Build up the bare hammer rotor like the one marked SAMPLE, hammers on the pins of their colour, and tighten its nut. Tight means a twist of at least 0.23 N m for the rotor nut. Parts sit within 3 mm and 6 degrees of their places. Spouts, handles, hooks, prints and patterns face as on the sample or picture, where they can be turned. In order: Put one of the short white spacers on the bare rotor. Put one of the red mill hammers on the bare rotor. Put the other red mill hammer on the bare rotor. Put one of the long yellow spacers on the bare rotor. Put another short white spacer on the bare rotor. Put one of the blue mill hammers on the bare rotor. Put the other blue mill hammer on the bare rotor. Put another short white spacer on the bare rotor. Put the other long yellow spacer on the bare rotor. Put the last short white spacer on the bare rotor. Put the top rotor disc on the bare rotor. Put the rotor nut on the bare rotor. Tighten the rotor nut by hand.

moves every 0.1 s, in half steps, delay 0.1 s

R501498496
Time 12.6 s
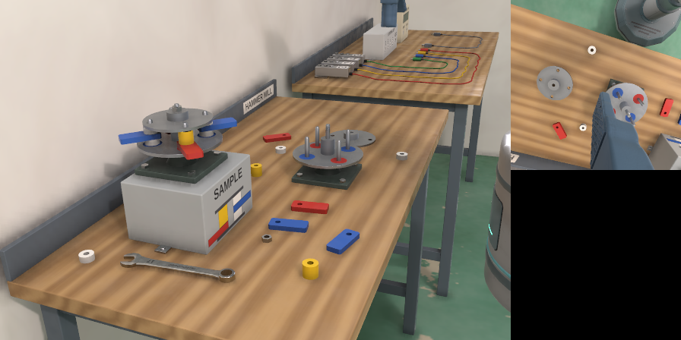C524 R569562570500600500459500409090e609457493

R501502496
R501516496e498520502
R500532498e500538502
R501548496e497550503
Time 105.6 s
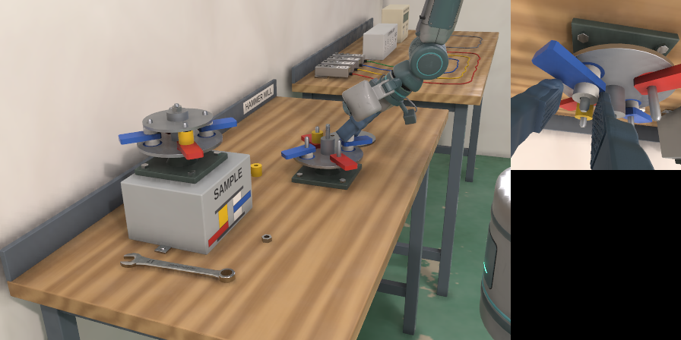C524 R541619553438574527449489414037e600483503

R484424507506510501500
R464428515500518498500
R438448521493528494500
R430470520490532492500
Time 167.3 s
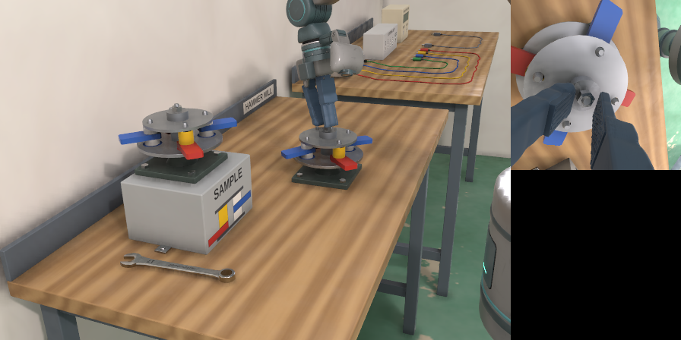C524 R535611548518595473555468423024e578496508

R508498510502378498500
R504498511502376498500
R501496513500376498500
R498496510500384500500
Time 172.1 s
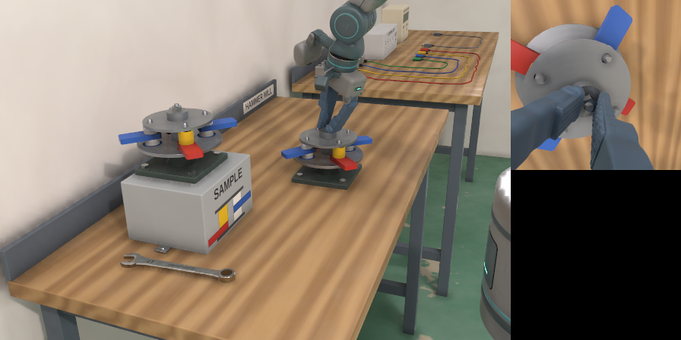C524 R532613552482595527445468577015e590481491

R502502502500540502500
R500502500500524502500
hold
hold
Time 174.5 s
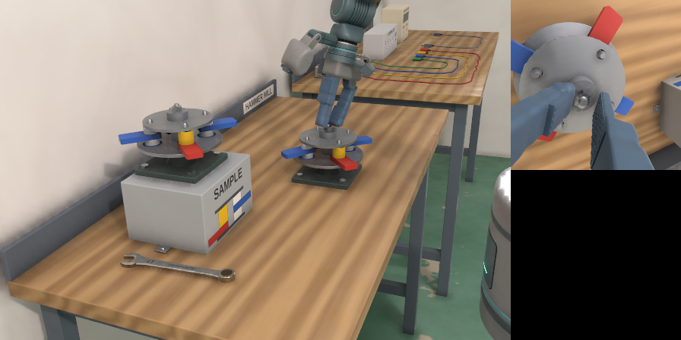C524 R530611548476595479430468437025e591486503

R514498491500378500500
R516498493500378500500
R515498497500378498500
R514498501500376498500
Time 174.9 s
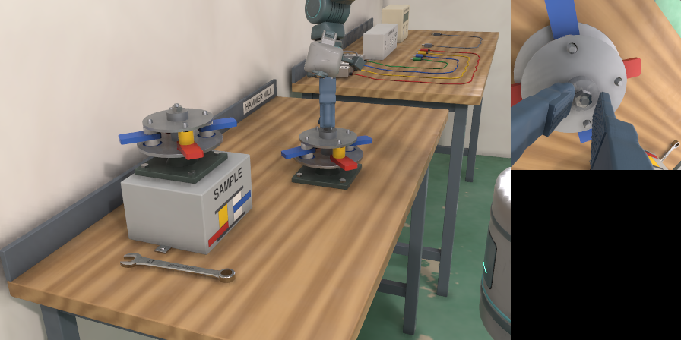C524 R533611547501595468503468405025e584493508

R514498503500376498500
R513496505500378500500
R511498506500378500500
R509498508502378498500
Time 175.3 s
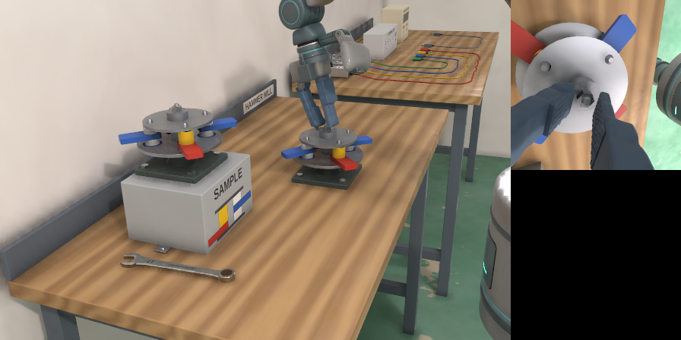C524 R535611548523595477567468434025e577497507

R504498511502378498500
R502496511502378500500
R500496510502382500500
R498496508502392500500
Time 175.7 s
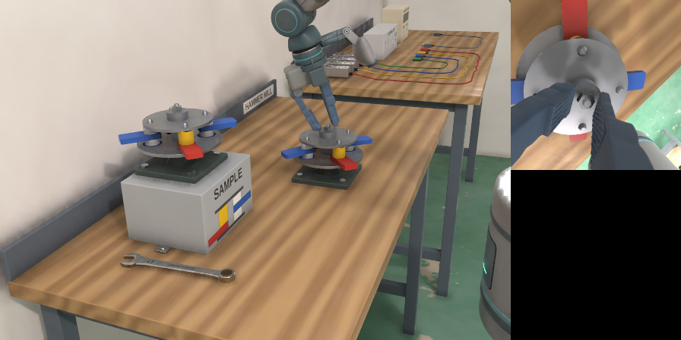C524 R536612551532595506593468518025e575494500

R496500507502410498500
R497506505500438500500
R498512502500464500500
R500512500502484500500
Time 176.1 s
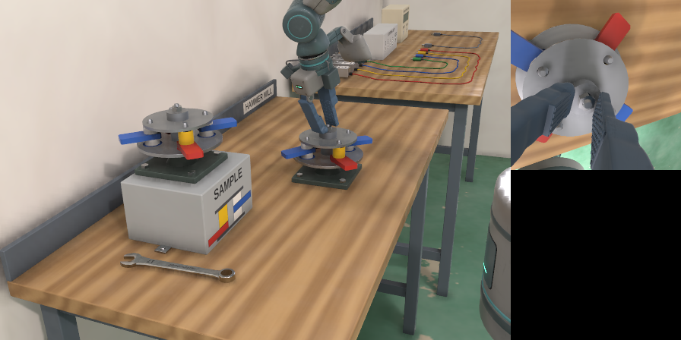C524 R535612552524595522568468565025e578489494

R499510496502496500482
hold
hold
hold
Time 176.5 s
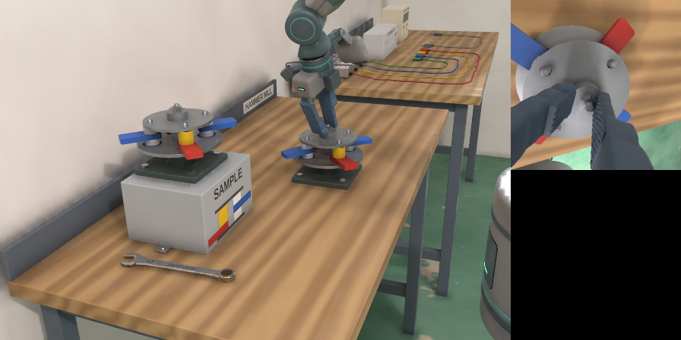C524 R535613552522595524566467568022e578489494

hold
hold
hold
hold
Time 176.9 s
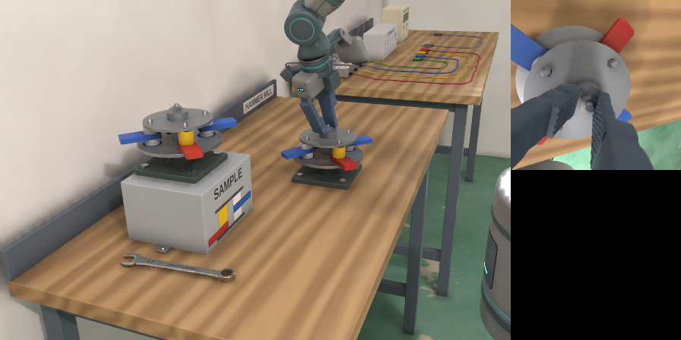C524 R535613552523594524566467568020e578489494

hold
hold
hold
hold
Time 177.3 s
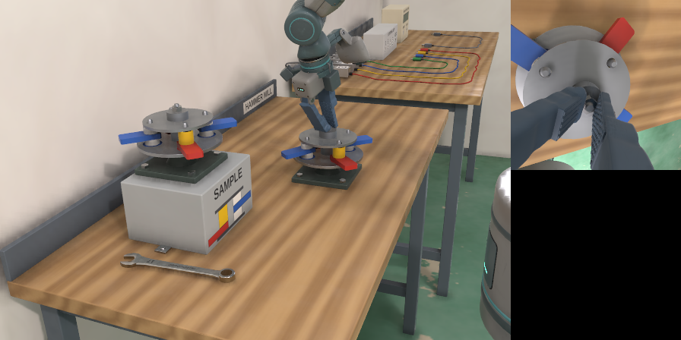C524 R535613552523594524566467567013e578489494

hold
hold
R503502497500500500511
R503494497
R504482499
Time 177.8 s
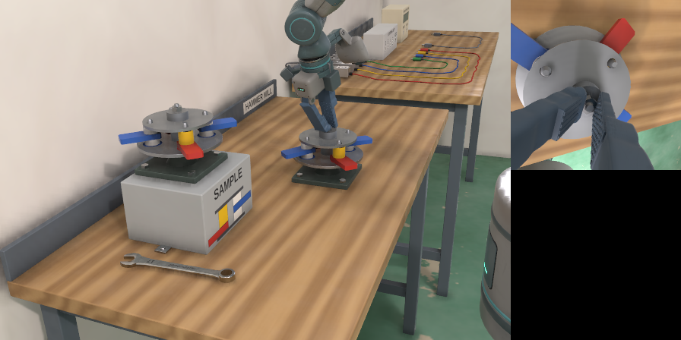C524 R535613552522594524565467568012e578489494

R506474501500502500500
R506480501
hold
hold
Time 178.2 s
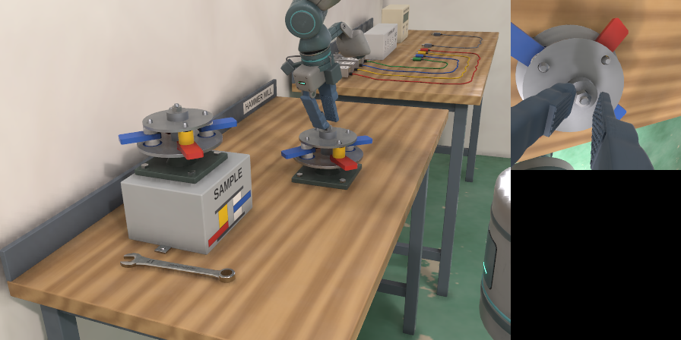C524 R535610553523594524565467568024e579487493

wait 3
R501496496
hold
R503504497
R502512498
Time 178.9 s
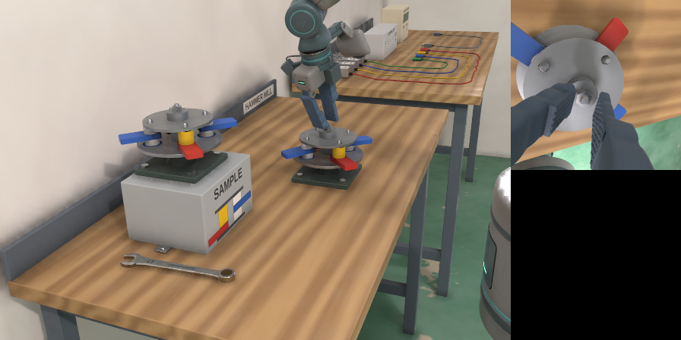C524 R535610553523594524566467568024e580487493

R502512498
R500504498500498500500
R502504498
R502510498
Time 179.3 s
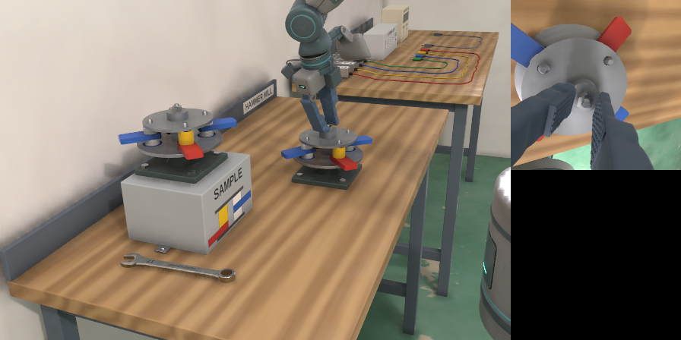C524 R535612553523594524565467568024e579488493

R500514498
R500512498500500500483
R500512498
hold
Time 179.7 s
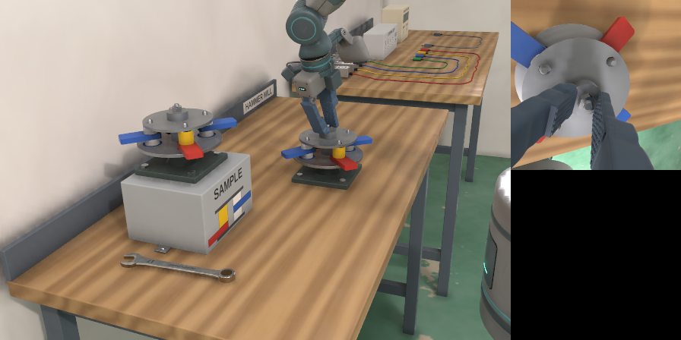C524 R535613552522595523565468569021e578489494

hold
hold
hold
R505508497500524502500
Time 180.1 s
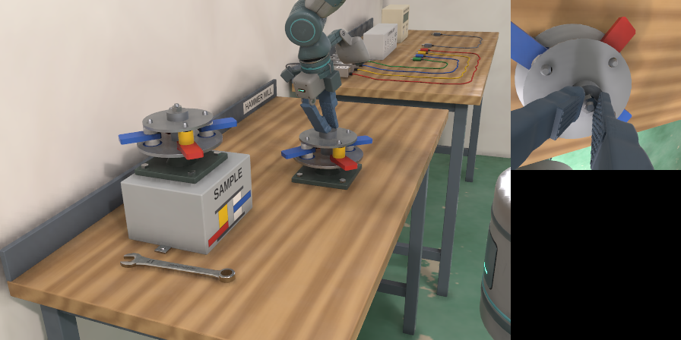C524 R535613552523594524565467568014e578489494

R505508495500552502500
R506508493500580502500
R506508491500596502500
R504508489500610502500
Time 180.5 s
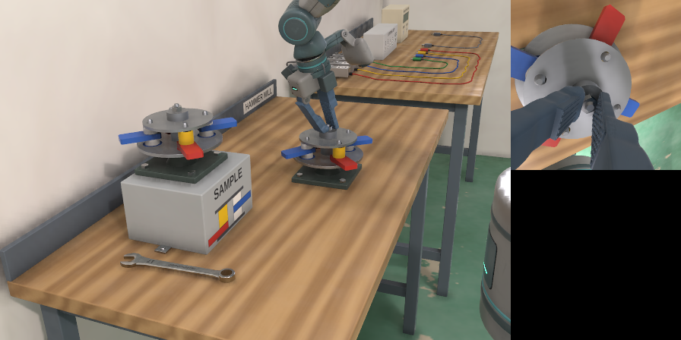C524 R535613552529594516583467545014e575492496

R503508486500618502500
R501508486500622502500
R499506487500622502500
R497506487500622502500
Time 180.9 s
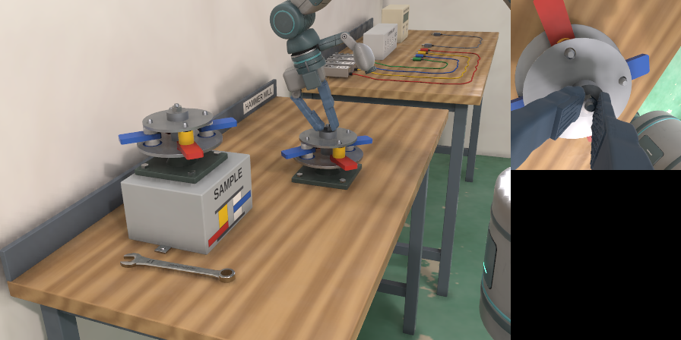C524 R536614550532594494593467481014e574497504

R494506489500622502500
R492506490500624502500
R490506492500624500500
R489506494500624500500
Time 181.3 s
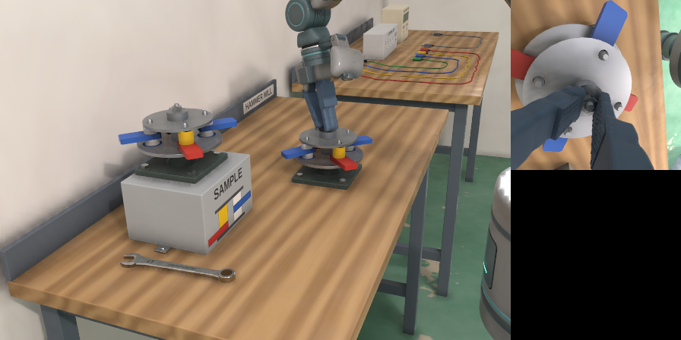C524 R534614548513595470538467413014e579497510

R489506496500622500500
R488506497500622500500
R489506502500624500500
R489506504500624500500
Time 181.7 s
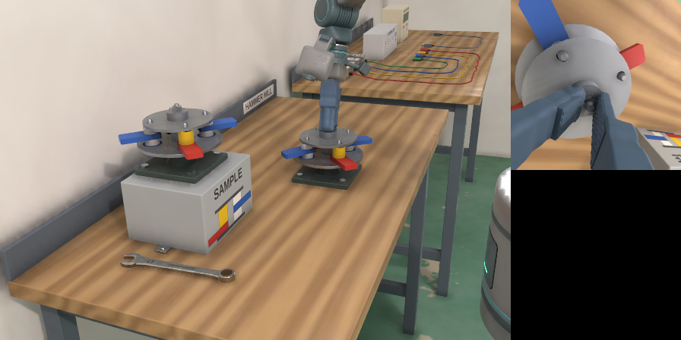C524 R532614548486595471459467415014e587492509

R491506504500620500500
R493506505500598500500
R495506503500572500500
R496506501500546500500
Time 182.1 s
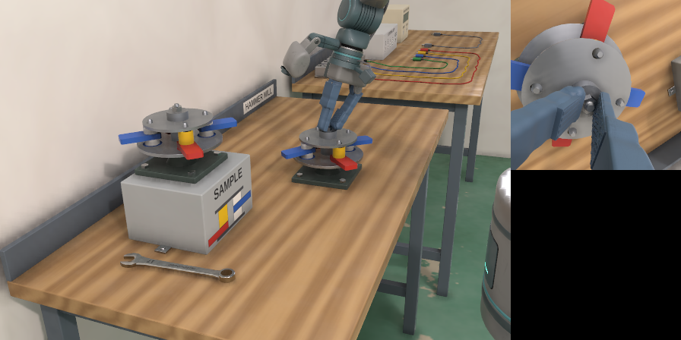C524 R531614550469595490410468470014e592486502

R496506499500532500500
R496506499500524500500
R496506499500522500500
R496506499500520502500
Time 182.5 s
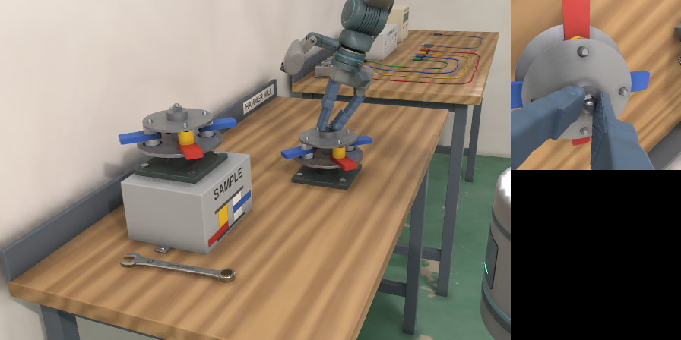C524 R531614550468595499406468495014e593484500

R496506499500520502500
R498506500500520500500
R498506500500520500500
R498506500500520500500
